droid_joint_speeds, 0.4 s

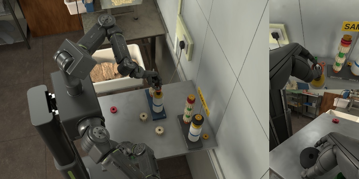R joints 61 62 -114 128 98 -40 -35, 168 -130 14, -53 0 -85, -1 100 0, 46, tips 13 -1 105, 12 80 106, 5 36 62, -8 34 55, -18 33 50. L joints 90 49 -97 141 32 -74 137, 446 50 244, 23 -59 -77, -94 -35 -2, 7, tips 14 -26 103, 14 -54 104, 5 -37 56, -9 -34 51, -18 -33 46. Torso joints 800. Base. Camera 91 -784 1476, 16 57 -81, 95 -32 -4

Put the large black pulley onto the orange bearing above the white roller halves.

[0.00, 0.00, 0.00, 0.00, 0.00, 0.00, 0.00, 0.43, 0.000, 0.000, 0.000, 0.000, 0.000, 0.000, 0.000, 0.000, 0.000, 0.000, 0.000, 0.000, 0.000, 0.000, 0.000, -0.14, -0.05, -0.10, 0.02, -0.37, -0.10, 0.05, 1.00, 0.002, -0.010, -0.008, 0.002, 0.008, -0.008, 0.000, -0.002, -0.005, 0.000, -0.002, -0.005, -0.001, -0.004, -0.005, 0.000, 0.000, 0.000, 0.000]
